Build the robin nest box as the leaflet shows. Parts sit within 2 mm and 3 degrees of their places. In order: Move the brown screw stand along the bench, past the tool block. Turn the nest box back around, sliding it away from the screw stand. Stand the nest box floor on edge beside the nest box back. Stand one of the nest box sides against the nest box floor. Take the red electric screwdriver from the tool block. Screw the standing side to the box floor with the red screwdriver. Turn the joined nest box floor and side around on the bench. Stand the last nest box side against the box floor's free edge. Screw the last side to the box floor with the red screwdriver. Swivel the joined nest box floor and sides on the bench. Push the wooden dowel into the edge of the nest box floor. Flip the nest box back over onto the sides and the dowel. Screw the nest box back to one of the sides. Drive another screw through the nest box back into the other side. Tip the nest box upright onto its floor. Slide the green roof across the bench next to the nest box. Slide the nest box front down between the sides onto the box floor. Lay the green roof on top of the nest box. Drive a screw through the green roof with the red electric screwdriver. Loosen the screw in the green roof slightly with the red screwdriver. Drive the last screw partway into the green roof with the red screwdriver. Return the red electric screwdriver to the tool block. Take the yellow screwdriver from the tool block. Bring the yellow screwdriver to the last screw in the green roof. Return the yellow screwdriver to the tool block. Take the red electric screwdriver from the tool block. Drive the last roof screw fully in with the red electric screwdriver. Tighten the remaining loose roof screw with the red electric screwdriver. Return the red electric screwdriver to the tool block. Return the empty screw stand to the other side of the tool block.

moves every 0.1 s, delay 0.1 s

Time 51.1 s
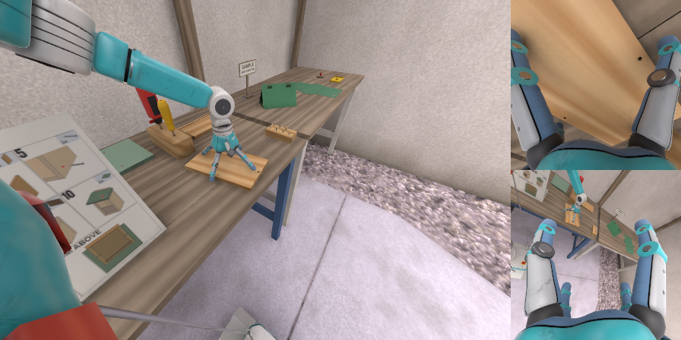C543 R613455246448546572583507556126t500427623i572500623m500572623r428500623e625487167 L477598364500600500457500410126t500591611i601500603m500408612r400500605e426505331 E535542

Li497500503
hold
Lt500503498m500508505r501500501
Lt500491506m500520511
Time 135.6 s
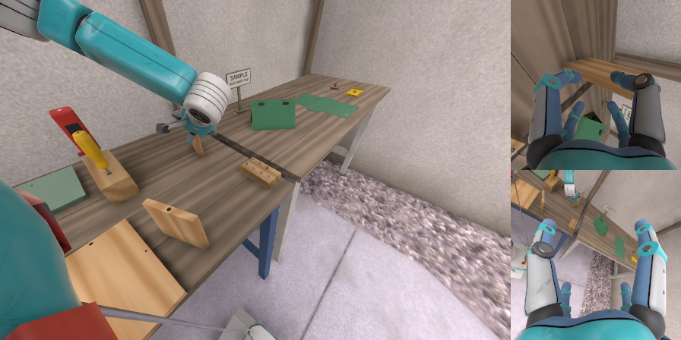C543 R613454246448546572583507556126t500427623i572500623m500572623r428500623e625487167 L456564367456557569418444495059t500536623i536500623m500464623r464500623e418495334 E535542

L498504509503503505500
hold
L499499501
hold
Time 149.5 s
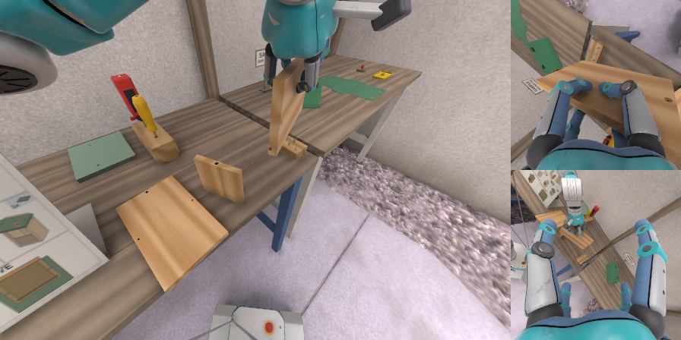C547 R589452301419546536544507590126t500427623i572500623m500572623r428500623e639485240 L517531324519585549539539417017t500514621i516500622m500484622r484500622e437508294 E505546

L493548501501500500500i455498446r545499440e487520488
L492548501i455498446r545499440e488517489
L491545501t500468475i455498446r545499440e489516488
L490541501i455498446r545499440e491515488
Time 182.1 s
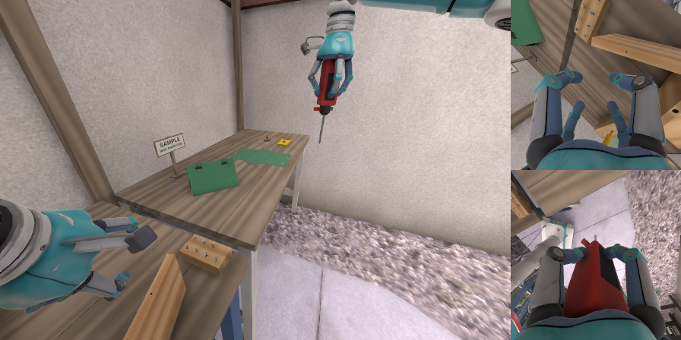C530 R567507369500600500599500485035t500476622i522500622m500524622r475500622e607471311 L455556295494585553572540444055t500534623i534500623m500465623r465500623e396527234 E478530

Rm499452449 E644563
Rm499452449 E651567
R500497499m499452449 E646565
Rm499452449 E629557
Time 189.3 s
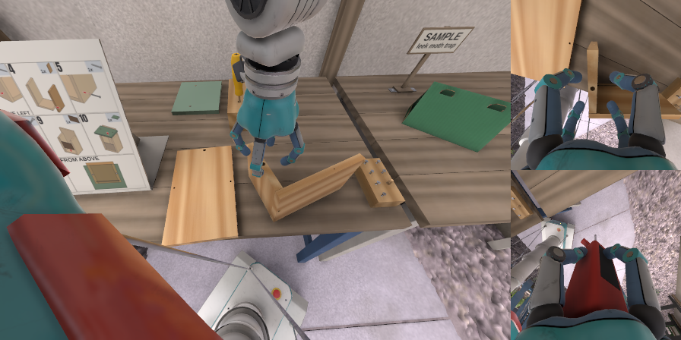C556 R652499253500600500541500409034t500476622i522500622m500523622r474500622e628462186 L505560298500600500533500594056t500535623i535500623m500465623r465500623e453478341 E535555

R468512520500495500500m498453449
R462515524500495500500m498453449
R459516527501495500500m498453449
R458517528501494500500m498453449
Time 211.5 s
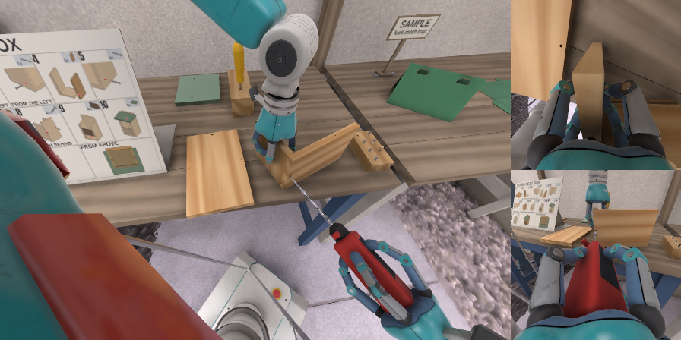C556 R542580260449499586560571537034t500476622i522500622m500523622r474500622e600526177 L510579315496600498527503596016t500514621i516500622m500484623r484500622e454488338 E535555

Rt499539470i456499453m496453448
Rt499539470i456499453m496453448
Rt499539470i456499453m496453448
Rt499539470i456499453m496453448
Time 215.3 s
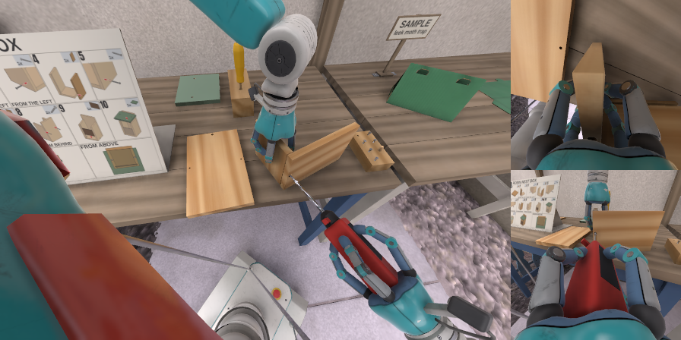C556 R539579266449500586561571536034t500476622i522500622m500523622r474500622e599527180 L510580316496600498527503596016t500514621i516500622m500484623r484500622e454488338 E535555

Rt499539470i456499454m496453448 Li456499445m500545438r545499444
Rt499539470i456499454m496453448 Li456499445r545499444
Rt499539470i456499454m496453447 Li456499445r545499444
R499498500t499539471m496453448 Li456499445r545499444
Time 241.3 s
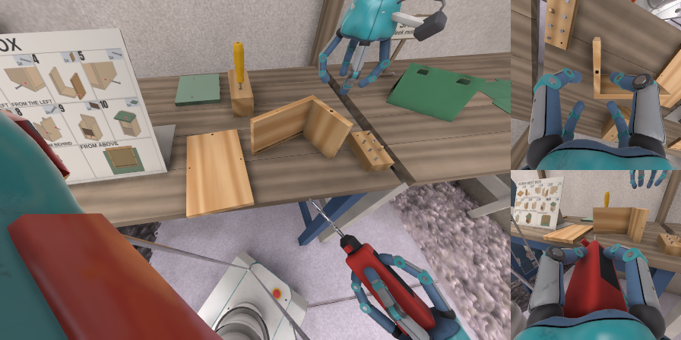C556 R545579254449500586561571536034t500476622i522500622m500523622r474500622e603523172 L547546336502600502472502404056t500534623i535500623m500465623r466500623e474483332 E535555

hold
hold
B500500495
B500500486
B500500474
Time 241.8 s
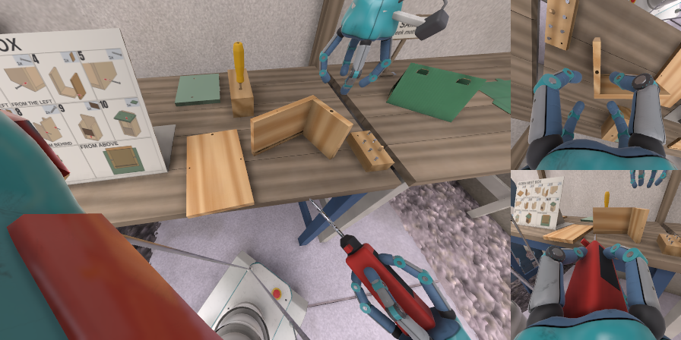C556 R545579254449500586561571536034t500476622i522500622m500523622r474500622e603523172 L547546336502600502472502404056t500534623i535500623m500465623r466500623e474483332 E535555

L500498498 B499499464
B499498456
R500498499 B499497447
R501499500 L501499500 B499495439
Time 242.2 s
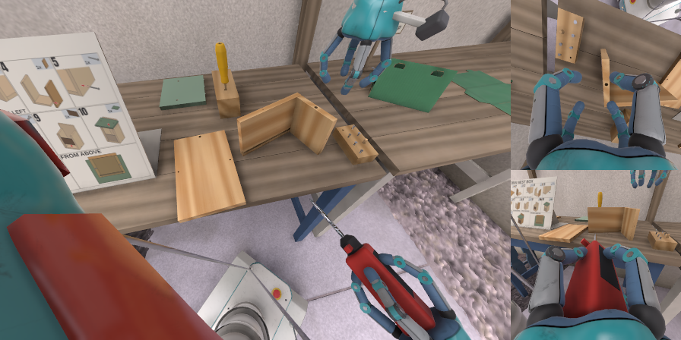C555 R545579255449500586561571536034t500476622i522500622m500523622r474500622e602523171 L547546336502600502472502404056t500534623i535500623m500465623r466500623e476483332 E535555

B499494432
B499492428
B499490424
L501499500 B498487423
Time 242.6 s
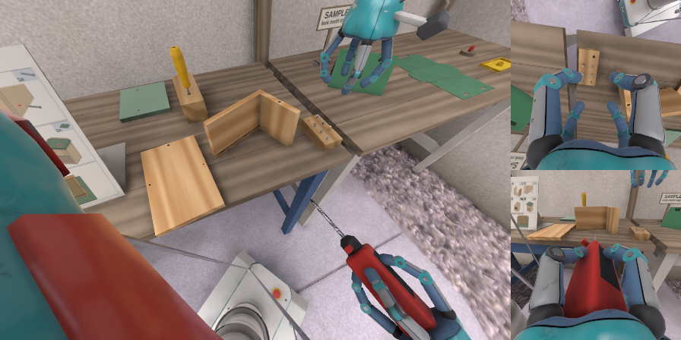C556 R545579254449500586561571536034t500476622i522500622m500523622r474500622e601523170 L547546335502600502472502404056t500534623i535500623m500465623r466500623e478483333 E535555

R501498500 B497485422
B497482422
B497480423
B497477427
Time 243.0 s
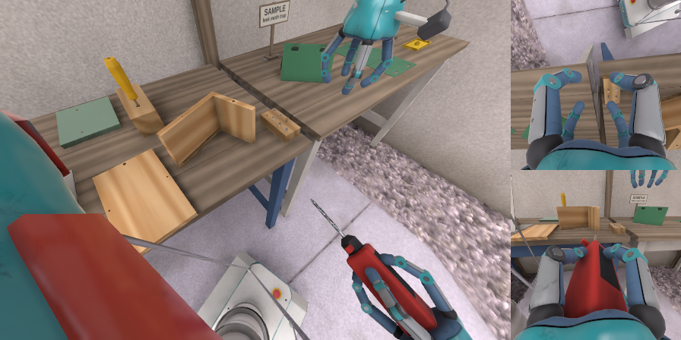C556 R545579254449500586561571536034t500476622i522500622m500523622r474500622e602523170 L547546335502600502472502404056t500534623i535500623m500465623r466500623e478483332 E535555

B497474434
B497472437
B496469446
B496467454
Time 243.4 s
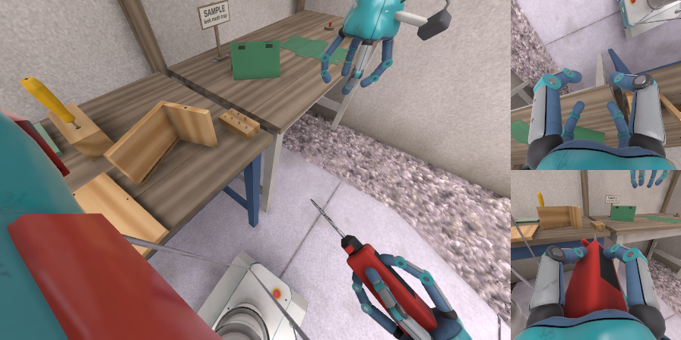C556 R545579254449500586561571536034t500476622i522500622m500523622r474500622e602523171 L547546335502600502472502404056t500534623i535500623m500465623r466500623e476483332 E535555

R499498500 B496465455
B496463462
L499499500 B496462472
B497461473
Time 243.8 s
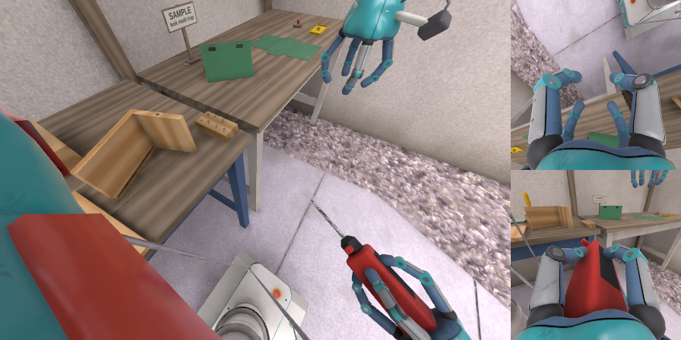C556 R545579254449500586561571536034t500476622i522500622m500523622r474500622e603523172 L547546335502600502472502404056t500534623i535500623m500465623r466500623e474483332 E535555

B498460480
B493459492
B483459495
B472461483
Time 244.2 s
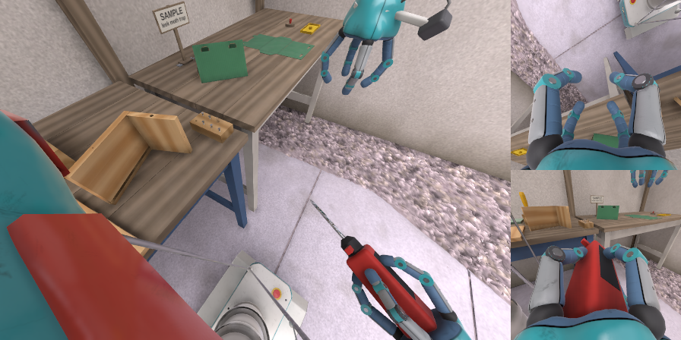C556 R545579254449500586561571536034t500476622i522500622m500523622r474500622e601523171 L547546335502600501472502404056t500534623i535500623m500465623r466500623e472483330 E535555

B462463477
B453464476
B446465476
B441466476
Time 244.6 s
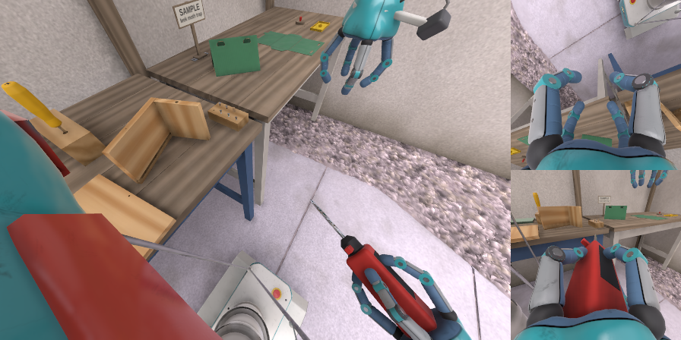C556 R545579254449500586561571536034t500476622i522500622m500523622r474500622e601523170 L547546335502600502472502404056t500534623i535500623m500465623r466500623e472483329 E535555

B438467476
B437468476
B438470476
B442471476
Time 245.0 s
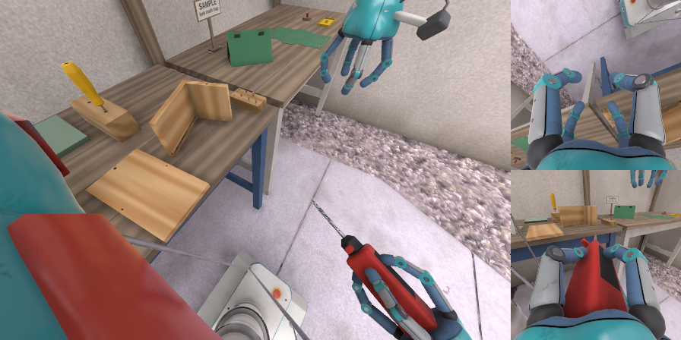C556 R545579254449500586561571536034t500476622i522500622m500523622r474500622e601523170 L547546335502600502472502404056t500534623i535500623m500465623r466500623e472483329 E535555

B449471476
B458472476
B469473476
B480473476
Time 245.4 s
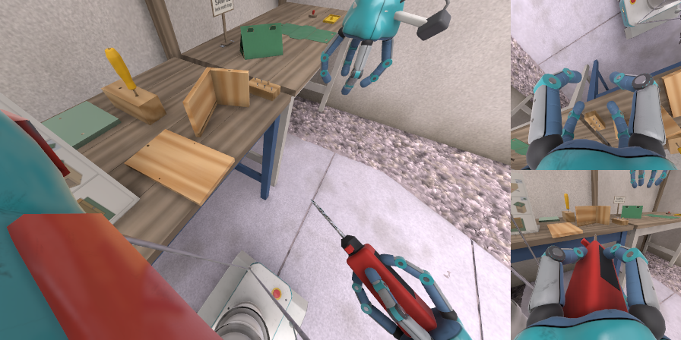C555 R545579254449500586561570536034t500476622i522500622m500523622r474500622e603523172 L547546335502600502472502404056t500534623i535500623m500465623r466500623e474483331 E535555

hold
B497473481
L502500500 B497473502
R499497501 L497499501 B493473521
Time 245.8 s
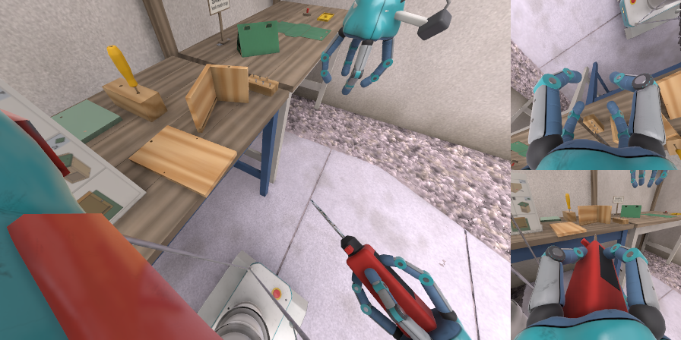C556 R545579254449500586561571536034t500476622i522500622m500523622r474500622e603523172 L547546335502600502472502404056t500534623i535500623m500465623r466500623e474483332 E535555

B488474525
B484476528
R500499498 L500498498 B481478535
B479480544
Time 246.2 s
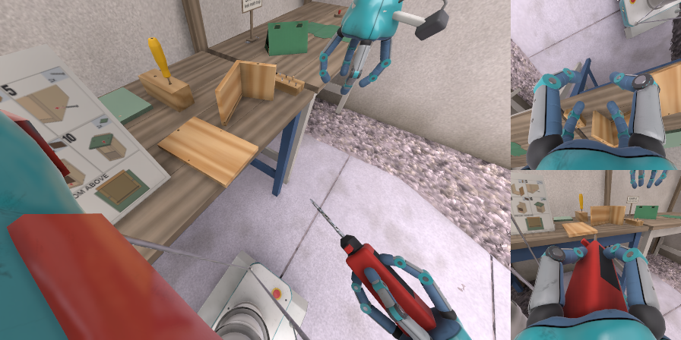C556 R545579254449500586561571536034t500476622i522500622m500523622r474500622e603523173 L547546336502600502472502404056t500534623i535500623m500465623r466500623e474483332 E535555

B477481551
R499498500 B475484554
B473487555
B472490555
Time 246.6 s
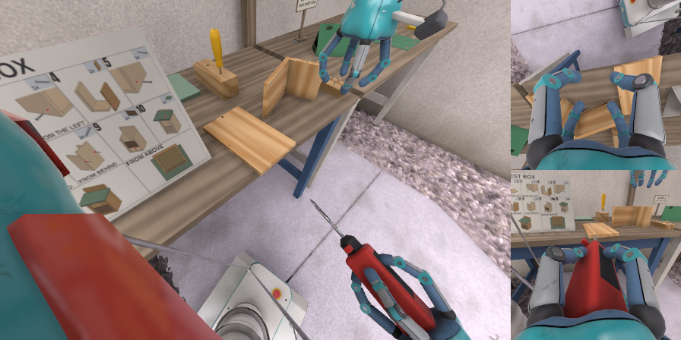C556 R545579254449500586561571536034t500476622i522500622m500523622r474500622e603523174 L547546336502600502472502404056t500534623i535500623m500465623r466500623e470483330 E535555

L499499500 B473493555
L499499500 B475495554
R500499500 B476497556
R500499501 B479499553
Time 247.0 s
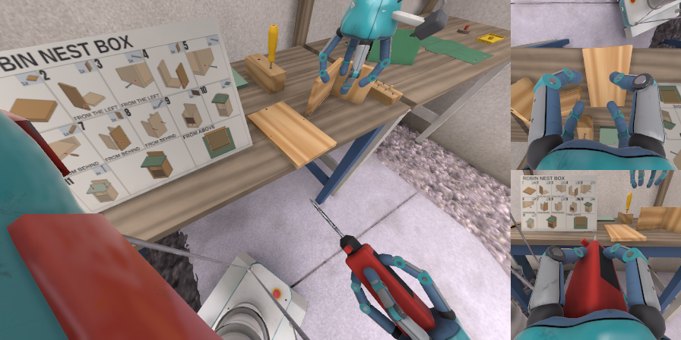C556 R545579254449500586561571536034t500476622i522500622m500523622r474500622e603523174 L546546336502600502472502404056t500534623i535500623m500465623r466500623e470483331 E535555

B482501547
B486502543
B489503537
B493504527
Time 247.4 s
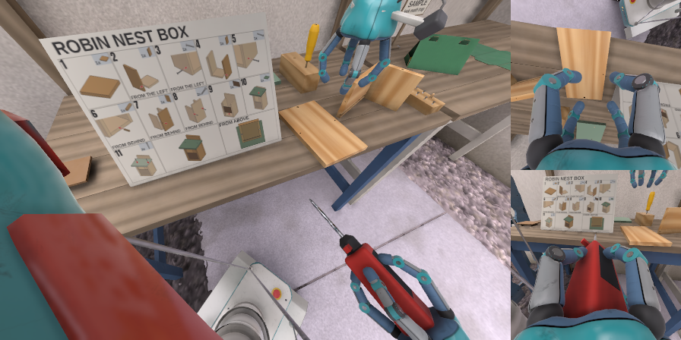C555 R545579255449500586561571536034t500476622i522500622m500523622r474500622e603524173 L546546336502600502472502404056t500534623i535500623m500465623r466500623e472483332 E535555

hold
R501498499 L501499499
hold
hold
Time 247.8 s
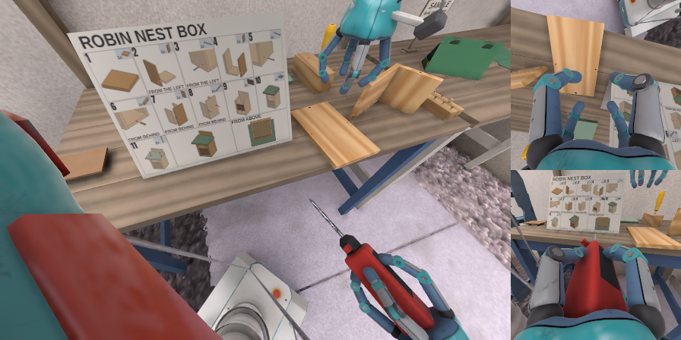C556 R545579254449500586561571536034t500476622i522500622m500523622r474500622e603523172 L547546336502600501472502404056t500534623i535500623m500465623r466500623e473483332 E535555

L499497498
hold
hold
hold
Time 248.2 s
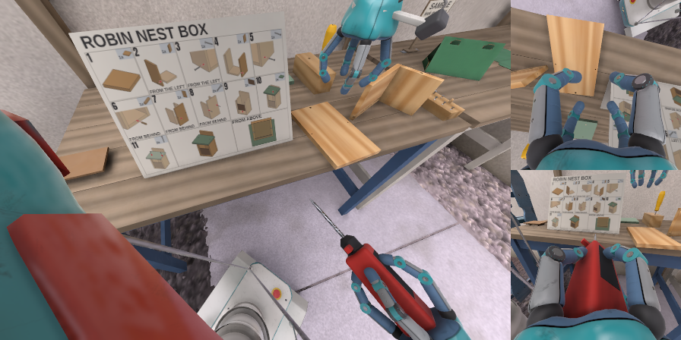C556 R545579254449500586561571536034t500476622i522500622m500523622r474500622e603523172 L547546336502600502472502404056t500534623i535500623m500465623r466500623e474483332 E535555

hold
L498493501500498500500t500509500i509500500m500491500r491500500 B500500500
L496486504500496499500t500518500i517500500m500483500r482500500
L492477508501492498500t500524500i524500500m500476500r475500500
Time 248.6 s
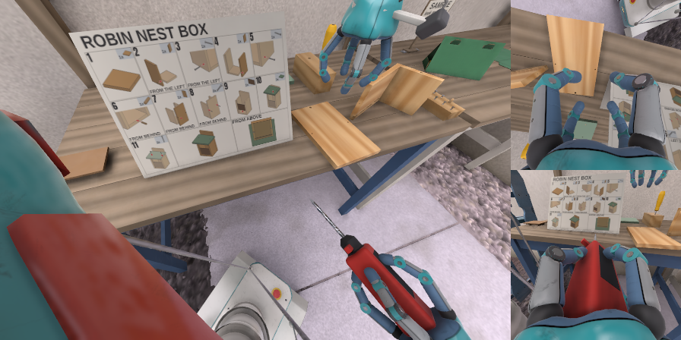C556 R545579254449500586561571536034t500476622i522500622m500523622r474500622e603523172 L546544336502600501474502404064t500539623i539500623m500461623r462500623e473482333 E535555

L488470512501489498500t500526500i527500500m500473500r472500500
L484463517500486498500t500521500i523500500m500477500r477500500
L480460521500484497500t500514499
L475461525501483496500
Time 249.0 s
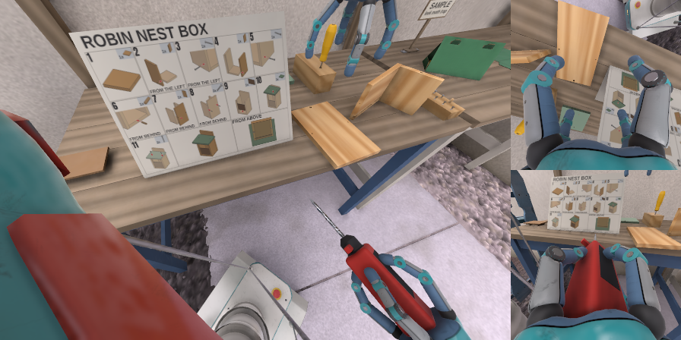C556 R545579254449500586561571536034t500476622i522500622m500523622r474500622e603523172 L542534341505600503488503401119t500566623i566500624m500434624r433500624e467477336 E535555

L471465528501483497500t500502500
L467471530500482497500e467485509
L464476531499482496500e464488508
L462480531499483496500e463490506
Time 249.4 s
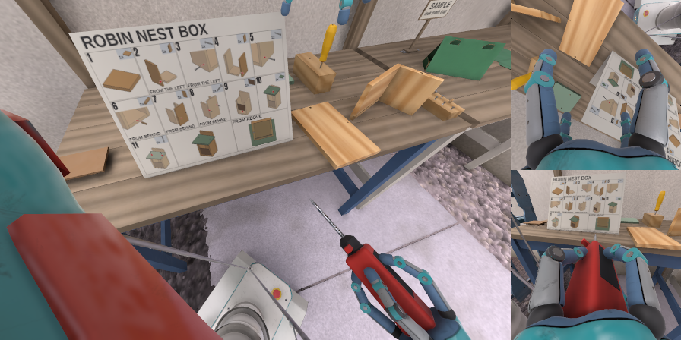C556 R545580254449500586561571536034t500476622i522500622m500523622r474500622e602524173 L529519355509599505518504402126t500573623i573500623m500428623r428500623e450470342 E535555

L459485529499483497500
L457487529500483496500
L455492527500483496500
L454496526499483496500
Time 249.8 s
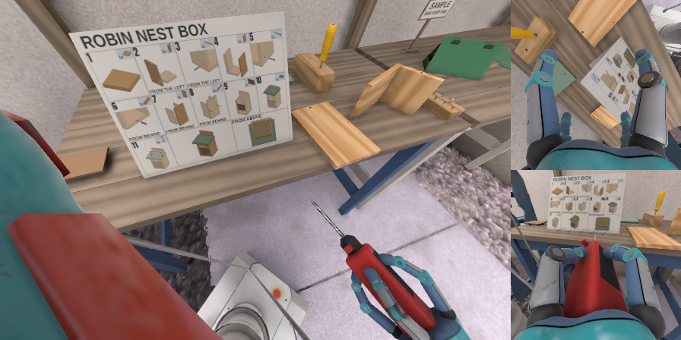C556 R545579254449500586561571536034t500476622i522500622m500523622r474500622e603523173 L512512369514599507542501409126t500573623i573500623m500428623r428500623e433467343 E535555

L453498524499483496500
L452501522499483496500
L451503520498483496500e460495490
L450506518498483496500
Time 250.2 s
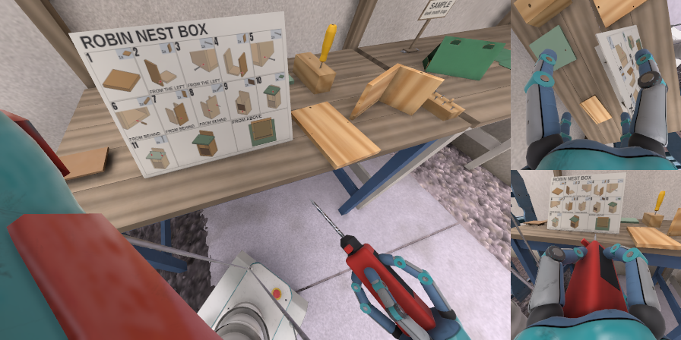C556 R545579254449500586561571536034t500476622i522500622m500523622r474500622e603523172 L492512380518598509564496423126t500573623i573500623m500428623r428500623e416466340 E535555

L450508516498483496500
L450511513498484495500
L450514511498484495500
L450516509498483495500
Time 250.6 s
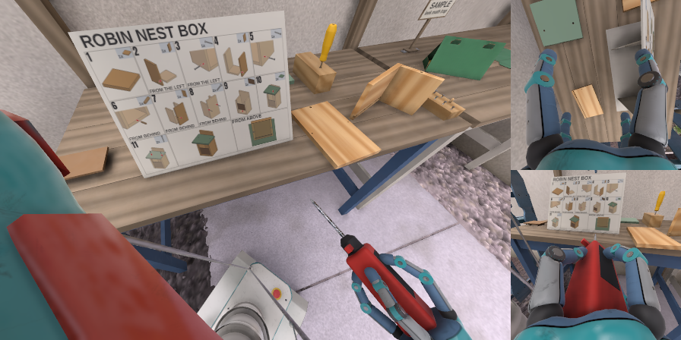C556 R545579254449500586561571536034t500476622i522500622m500523622r474500622e603523172 L471517387522597511580489441126t500573623i573500623m500428623r428500623e401465334 E535555

L451517507498483495500
L451519505498483495500
L452522503497483495500
L453525501497484495500
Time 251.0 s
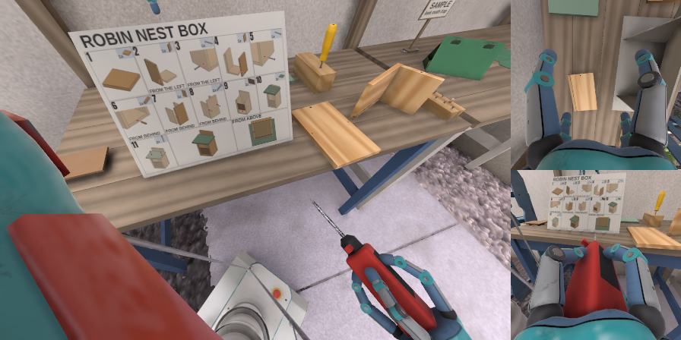C556 R545579254449500586561571536034t500476622i522500622m500523622r474500622e603523172 L450525390526596514591481464126t500573623i573500623m500428623r428500623e389463327 E535555

L455527499497484495500
L456529497497484495500
L458531496496484495500
L460534496496484495500
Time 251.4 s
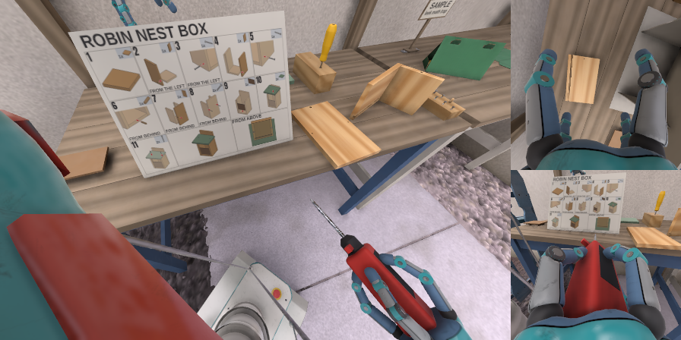C556 R545579254449500586561571536034t500476622i522500622m500523622r474500622e603523172 L431537390529594515595472488126t500573623i573500623m500428623r428500623e382463321 E535555

L462536495496484495500
L466539493496484494500
L469541493496484494500e497520497
L472544493496484494500
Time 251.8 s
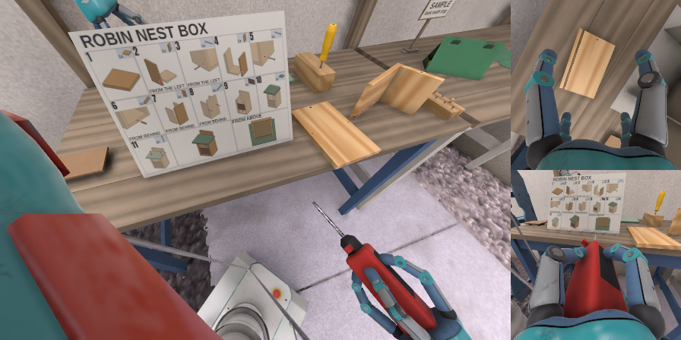C556 R545579254449500586561571536034t500476622i522500622m500523622r474500622e603523173 L415554388533593517592464513126t500573623i573500623m500428623r428500623e380470319 E535555

L475544494496484495500
L480541494496486495500
L485533496497489496500
L490524497498492497500
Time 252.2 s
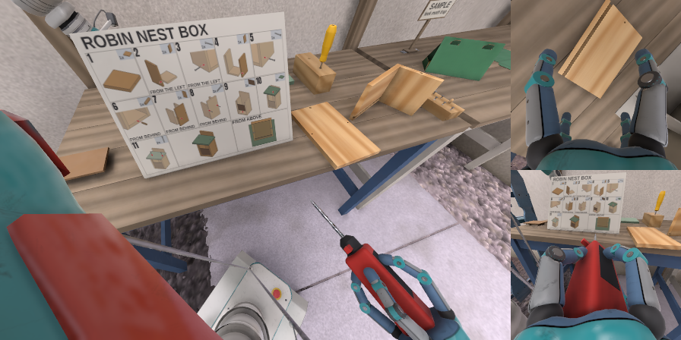C556 R545579254449500586561571536034t500476622i522500622m500523622r474500622e603523173 L405573386537591519584459535126t500573623i573500623m500428623r428500623e381483317 E535555

L494516497498495498500
L498507498499497499500
L500501499500499500500
hold
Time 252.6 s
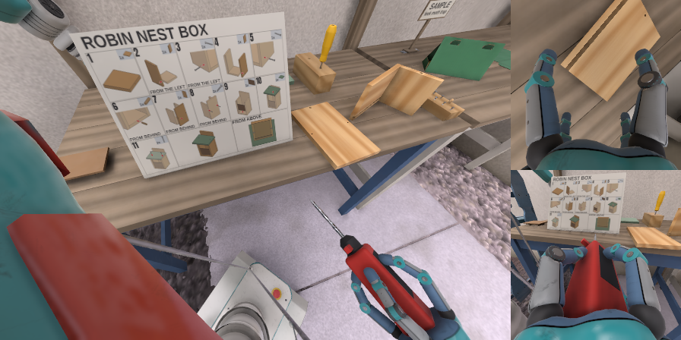C556 R545579254449500586561571536034t500476622i522500622m500523622r474500622e603523173 L403579385538591519580458542126t500573623i573500623m500428623r428500623e381487317 E535555

hold
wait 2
L500498501
hold
hold
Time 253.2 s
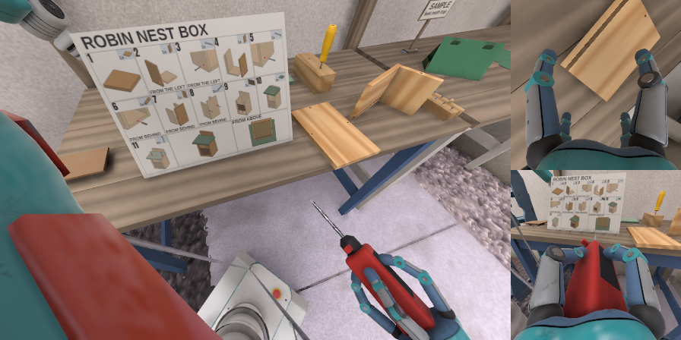C556 R545579254449500586561571536034t500476622i522500622m500523622r474500622e603523173 L403579386537591519581458542126t500573623i573500623m500428623r428500623e382487317 E535555

hold
Lt500512493i505500497m500505500r494500497
Lt500523485m500522505
Lt500523484i505500498m500528506
Lm500528503r498500499
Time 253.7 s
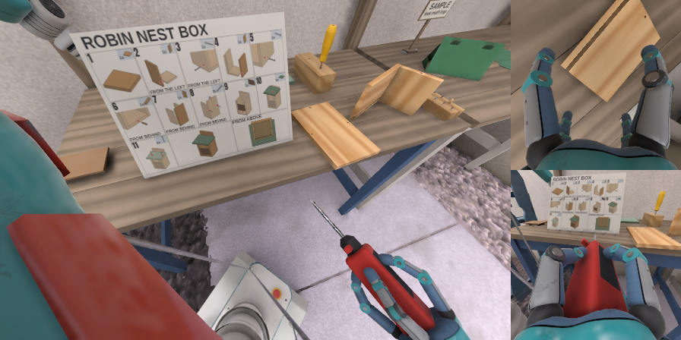C556 R545579254449500586561571536034t500476622i522500622m500523622r474500622e603523173 L403579386537591519581458542126t500589614i576500621m500439626r423500621e382487317 E535555

Lm500528500
Lt500502498m500528497
Lm500527494
Lm500526491
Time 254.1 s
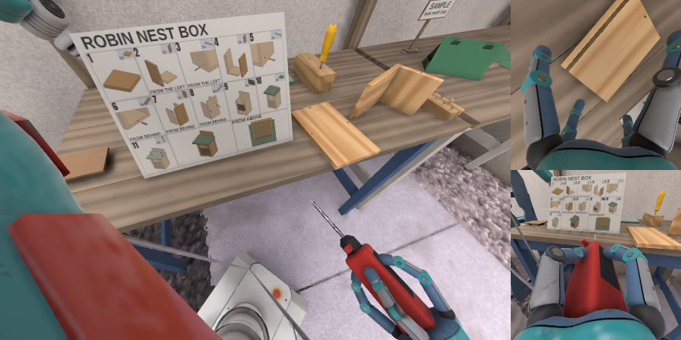C556 R545579254449500586561571536034t500476622i522500622m500523622r474500622e603523173 L403579386537591519581458542116t500598606i578500621m500468628r422500621e382487317 E535555

Lm500525489
Lm500523486
Lm500521484
Lm500518483
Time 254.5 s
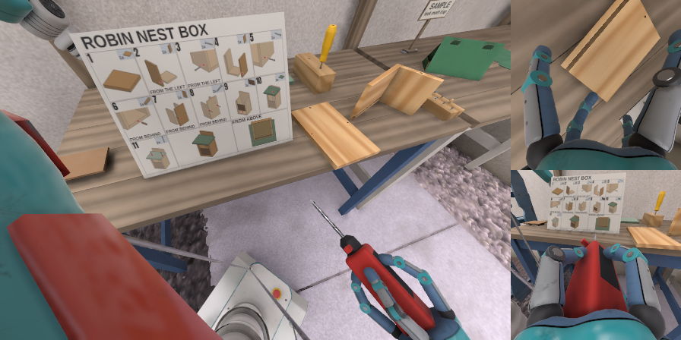C556 R545579254449500586561571536034t500476622i522500622m500523622r474500622e603523173 L403579386537591519581458542086t500598605i578500621m500499617r422500621e382487317 E535555

L500500500m500513484
L501504501m500508487
L503509502m500504489
L504515503m500502491
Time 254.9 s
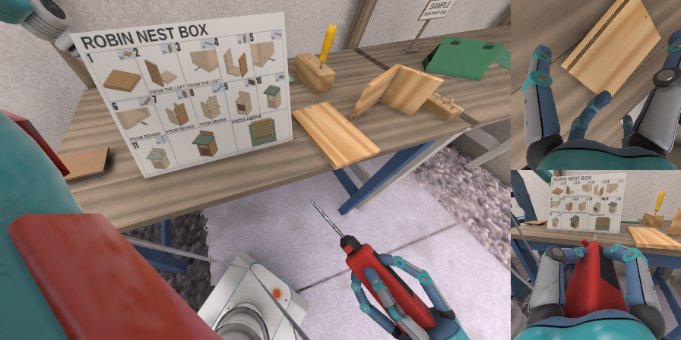C556 R545579254449500586561571536034t500476622i522500622m500523622r474500622e603523173 L404580386537591519581458542068t500598606i578500621m500517596r422500621e383490317 E535555

L504519503m500501491
L504520503m500500492
L502519503m500499492
L502513501m500499493
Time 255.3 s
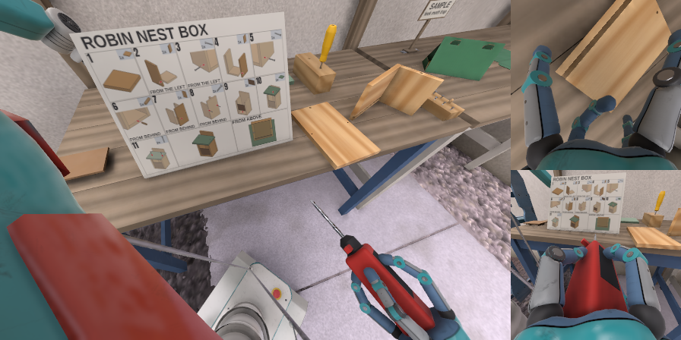C556 R545579254449500586561571536034t500476622i522500622m500523622r474500622e603523173 L406589388537591519581458542067t500598605i578500621m500518585r422500621e390498319 E535555

L501507500m500499495
L500502500
hold
hold
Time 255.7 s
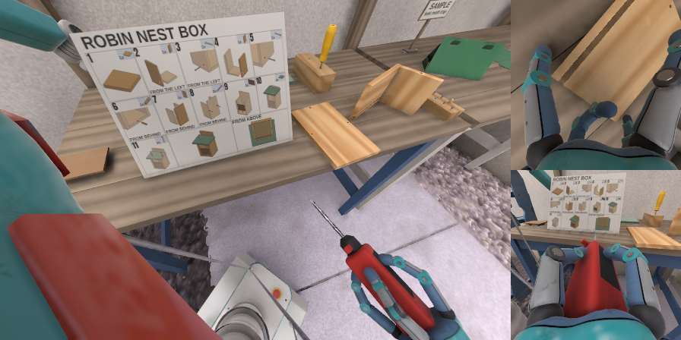C556 R545579254449500586561571536034t500476622i522500622m500523622r474500622e603523173 L406592388537591519581458542068t500598605i578500621m500517579r422500621e392501319 E535555

hold
L499500500
L499501499
L500502499
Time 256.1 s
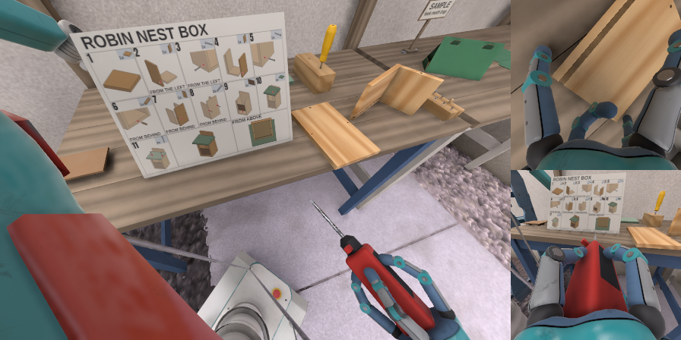C556 R545579254449500586561571536034t500476622i522500622m500523622r474500622e603523173 L406592388537591519581458542068t500598605i578500621m500517579r422500621e392501319 E535555

L500502499
L500502500
L500501500
L500501500
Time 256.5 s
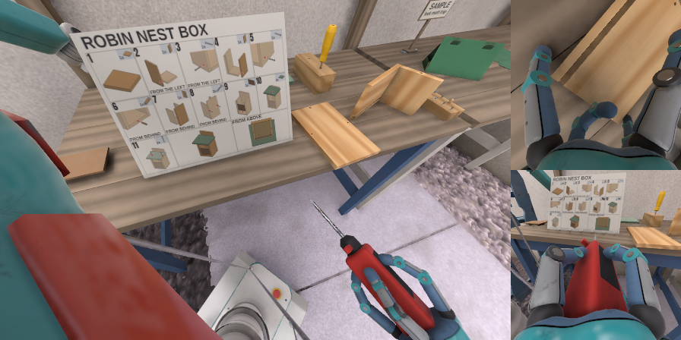C556 R545579254449500586561571536034t500476622i522500622m500523622r474500622e603523173 L406593388537591519581458542068t500598605i578500621m500517579r422500621e393502319 E535555

L499502499
L500499499i499500500
Lr502500501
Li498500500
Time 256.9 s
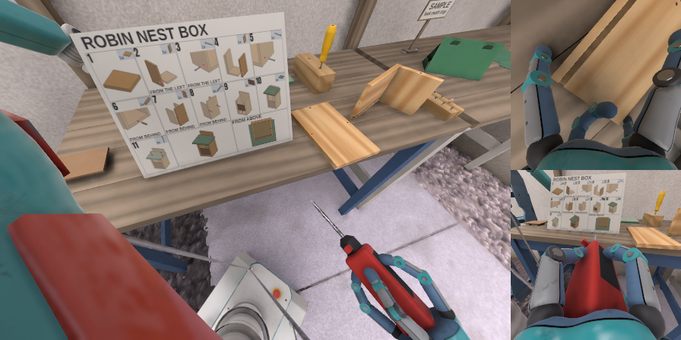C556 R545579254449500586561571536034t500476622i522500622m500523622r474500622e603523173 L406593388537591519581458542068t500598605i578500621m500517579r422500620e393502319 E535555

Li499500500r502500501
Lr503500501
L499499500i501500500
hold
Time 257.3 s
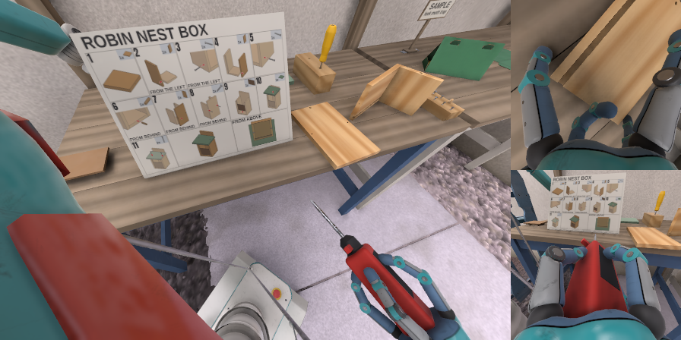C556 R545579254449500586561571536034t500476622i522500622m500523622r474500622e603523173 L406594388537591519581458542068t500598605i577500620m500517579r422500621e393502319 E535555

L500498500i501500500
L500497500r501500501
Lr500500501
Lr499500500
